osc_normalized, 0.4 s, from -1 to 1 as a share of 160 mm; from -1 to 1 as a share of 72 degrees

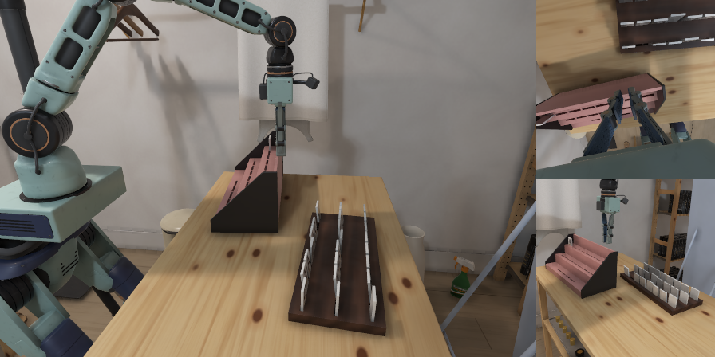R 542 206 214, 0 1 -100, 11 -99 -1, 15. Base. Camera 647 -647 482, -15 91 -38, 99 15 -3

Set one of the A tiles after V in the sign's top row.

[0.160, -0.566, -0.051, -0.042, -0.011, -0.465, 0.55, 0.000, 0.000, 0.000]
